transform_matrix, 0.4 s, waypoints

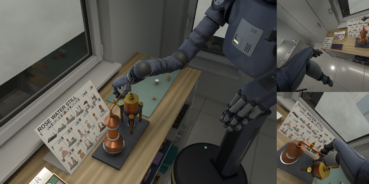R 609 -141 325, -5 -4 -100, 71 -70 0, 0, tips 15 43 123, 23 54 124, 7 52 124, -10 43 56, -22 42 50. L 410 351 638, 0 0 -100, -100 0 0, 96, tips 15 12 123, 21 -106 124, 4 -106 125, -13 -107 122, -28 -104 102. Base. Camera 810 645 1077, -26 -70 -66, -94 33 2
right matrix: 0.702 0.711 -0.048 0.609 0.710 -0.703 -0.044 -0.141 -0.065 -0.003 -0.998 0.325; gripper: 0.000; thumb: 0.015 0.043 0.123; index: 0.023 0.054 0.124; middle: 0.007 0.052 0.124; ring: -0.010 0.043 0.056; little: -0.022 0.042 0.050
left matrix: 0.003 -1.000 -0.003 0.410 -1.000 -0.003 -0.003 0.351 0.003 0.003 -1.000 0.638; gripper: 0.096; thumb: 0.015 0.012 0.123; index: 0.021 -0.106 0.124; middle: 0.004 -0.106 0.125; ring: -0.013 -0.107 0.122; little: -0.028 -0.104 0.102
base: 0.000 0.000 0.000

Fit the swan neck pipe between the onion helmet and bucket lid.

right matrix: 0.708 0.705 -0.042 0.609 0.704 -0.710 -0.034 -0.141 -0.054 -0.005 -0.999 0.322; thumb: 0.016 0.054 0.119; index: 0.022 0.049 0.123; middle: 0.006 0.047 0.122; little: -0.021 0.040 0.052
left matrix: 0.003 -1.000 -0.002 0.410 -1.000 -0.003 -0.003 0.351 0.003 0.002 -1.000 0.638
base: 0.000 0.000 0.001
